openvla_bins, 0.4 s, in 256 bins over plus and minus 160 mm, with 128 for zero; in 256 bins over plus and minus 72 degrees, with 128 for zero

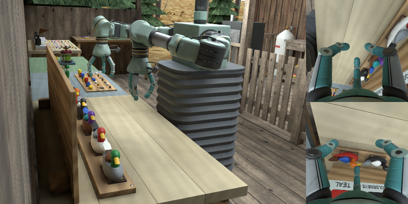R -261 -148 1620, -3 96 28, 2 28 -96, 100, tips 0 -58 147, 50 29 147, -50 29 147. L -55 -27 1237, -4 96 28, -29 26 -92, 43, tips 0 30 147, 26 -15 146, -25 -14 146. Base. Camera 507, 4 -96 -28

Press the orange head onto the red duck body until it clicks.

done
